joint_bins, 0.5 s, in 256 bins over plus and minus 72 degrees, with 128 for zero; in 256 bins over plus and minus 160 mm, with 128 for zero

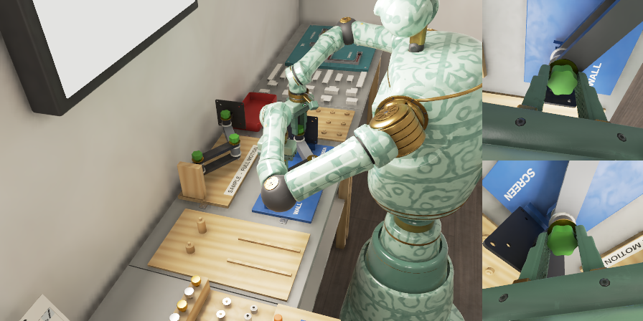R joints 93 34 -100 111 111 -96 129, 429 -125 116, 0 0 -100, 39 92 0, 33. L joints 65 33 -69 113 112 -128 -150, 414 124 106, 0 0 -100, -100 -2 0, 32. Torso joints 332. Base. Camera -27 1202 1018, 38 -71 -59, -91 -41 -8

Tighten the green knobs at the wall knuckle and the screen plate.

128 128 128 128 128 128 128 110 128 128 128 128 128 128 128 110 128 128 128 128
